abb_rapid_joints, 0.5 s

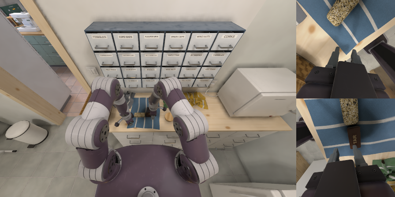R joints -22 45 23 90 0 21 -68, 437 -40 60, 0 0 -100, 100 0 0, 46. L joints -7 25 44 104 -67 1 19, 374 153 62, 10 0 -99, -82 -57 -8, 39. Torso joints 810. Base. Head 0 52. Camera 18 1 829, 62 0 -78, 0 -100 0
T_ROB_R: MoveAbsJ [-21.7,44.6,23.5,90.4,-0.1,21.5,-68.1], vmax, fine, tool0;
T_ROB_R: g_MoveTo 45.5;
T_ROB_L: MoveAbsJ [-6.9,25.1,44.3,104.4,-67.2,0.6,18.7], vmax, fine, tool0;
T_ROB_L: g_MoveTo 39.2;
Set_torso [809.7];
Set_base [0.0,0.0,0.0];
Set_head [0.0,51.5];

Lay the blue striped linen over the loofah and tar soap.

T_ROB_R: MoveAbsJ [-21.3,39.2,27.5,98.4,-0.2,15.2,-68.3], vmax, fine, tool0;
T_ROB_R: g_MoveTo 42.6;
T_ROB_L: MoveAbsJ [-6.4,35.3,30.6,111.2,-74.4,0.2,9.6], vmax, fine, tool0;
Set_head [0.1,51.5];
